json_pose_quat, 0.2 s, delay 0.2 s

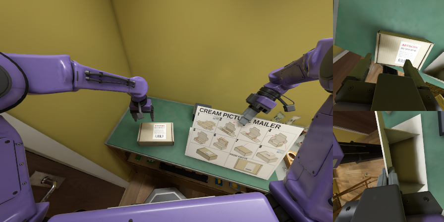R 381 -368 1111, -31 49 -81, 80 -32 -50, 7. L 492 82 1030, 0 0 -100, -8 -100 0, 80. Base. Head -5 50. Camera 128 -7 1517, 64 -6 -77, -9 -100 0
{"right": {"position": [0.381, -0.368, 1.111], "rotation": [0.304, -0.814, -0.495, 0.003], "gripper": 0.007}, "left": {"position": [0.492, 0.082, 1.030], "rotation": [0.002, 0.999, -0.042, -0.002], "gripper": 0.080}, "base": [0.000, 0.000, 0.000], "head": [-0.087, 0.873]}

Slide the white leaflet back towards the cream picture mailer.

{"right": {"position": [0.385, -0.364, 1.103], "rotation": [0.305, -0.813, -0.495, 0.003], "gripper": 0.004}, "left": {"position": [0.492, 0.082, 1.031]}}
